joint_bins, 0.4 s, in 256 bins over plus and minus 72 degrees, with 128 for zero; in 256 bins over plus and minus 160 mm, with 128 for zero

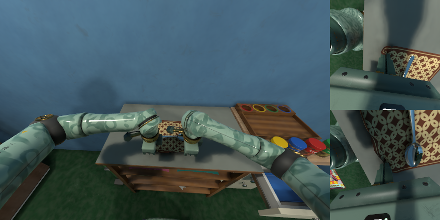R joints 60 25 -67 113 104 -133 36, 415 -86 163, 2 0 -100, 100 -3 2, 2. L joints 77 27 -87 112 -149 111 137, 410 72 164, 1 0 -100, 100 -3 1, 2. Torso joints 273. Base. Camera 176 4 653, 72 4 -70, 5 -100 0

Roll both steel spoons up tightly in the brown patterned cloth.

140 129 129 122 141 126 127 12 138 126 133 119 137 133 118 13 128 128 128 128
